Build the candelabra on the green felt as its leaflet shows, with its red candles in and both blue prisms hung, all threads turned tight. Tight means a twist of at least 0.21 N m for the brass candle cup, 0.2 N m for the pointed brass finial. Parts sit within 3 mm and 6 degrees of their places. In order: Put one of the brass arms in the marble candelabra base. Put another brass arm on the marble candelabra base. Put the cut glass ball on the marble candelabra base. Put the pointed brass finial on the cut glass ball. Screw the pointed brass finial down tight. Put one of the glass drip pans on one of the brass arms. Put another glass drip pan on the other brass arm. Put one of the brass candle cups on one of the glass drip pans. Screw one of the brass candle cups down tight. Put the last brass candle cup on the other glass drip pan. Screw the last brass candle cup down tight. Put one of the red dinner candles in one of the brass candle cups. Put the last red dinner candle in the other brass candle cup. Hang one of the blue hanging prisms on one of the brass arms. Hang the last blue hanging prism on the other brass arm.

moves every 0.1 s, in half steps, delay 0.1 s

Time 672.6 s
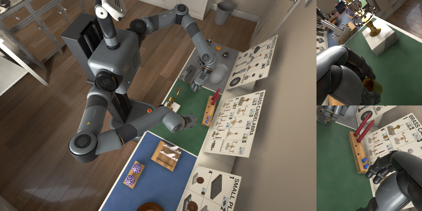C563 R533702323499600500589501546060t516508624i527585624m506585625r487540566e430635278 L562722402500600499553500585021t517473624i525434624m506435624r486457556e529646487

R528482429 L487474470500470500500
R532478420 L486470468500466500500
R534476416 L485468465500462500500
R532478420 L485468465499462497500
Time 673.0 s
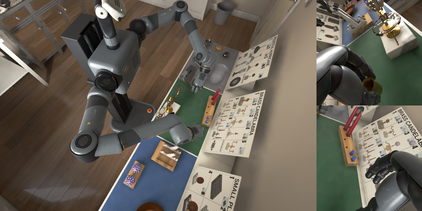C563 R539698307499600500589501546060t516508624i527585624m506585625r487540566e432635278 L559716395500600500531500595021t517473624i525434624m506435624r486457556e528642489

R527482433 L485468465499462497500
R521486446 L485468465500462500500
R514490462 L485468465500462500500e497462492
R508494475 L485468465500462500500
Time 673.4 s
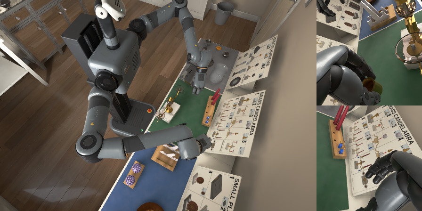C563 R545694293499600500589501546060t516508624i527585624m506585625r487540566e436636278 L556709387501600500503500600021t517473624i525434624m506435624r486457556e526635489

R503496488 L485468465498460499500
L485468465498460499500
R502500501 L485466465498462499500
L485466465498462499500
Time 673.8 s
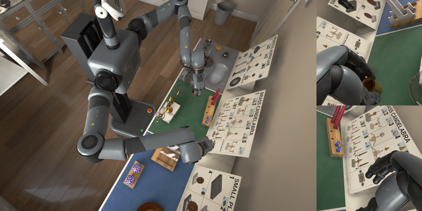C563 R546693291499600500589501546060t516508624i527585624m506585625r487540566e437636278 L553702379501600499474501597021t517473624i525434624m506435624r486457556e527629486

R500500500 L485468463499460497500
L485468463499460497500
L483468464498462499500e510482461
L480470465500462500500e509474458
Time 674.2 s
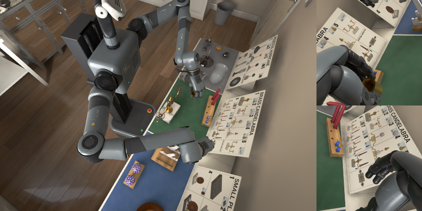C563 R546694291499600500589501546060t516508624i527585624m506585625r487540566e437636278 L550695371502600500448501585021t517473624i525434624m506435624r486457556e529628481

L475476467500462500500t500488496i500506499m500505498e510482452
L470482470500462500500e511488450
L464488472498462499500e510488446
L459492474498462499500
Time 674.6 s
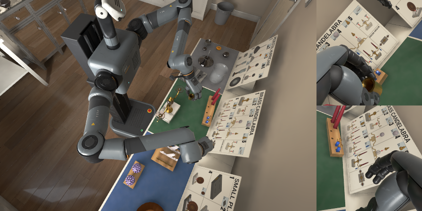C563 R546694291499600500589501546060t516508624i527585624m506585625r487540566e437636278 L544691364501600500426501567021t516472623i525434625m506435624r486457556e531624471

L456496477500462500500
L454498476500462500500
L454500476501462498500
L454500476501464498500
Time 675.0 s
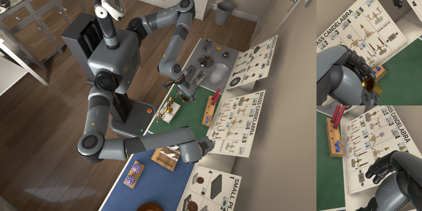C563 R546694291499600500589501546060t516508624i527585624m506585625r487540566e437636278 L534690358501600500410501543021t516472623i525434625m506435624r486457556e533622457

L454498476500464500500e489488424
L454498476500462500500t502488498e485488424
L453500478500462500500e482492425
L454498476500462500500
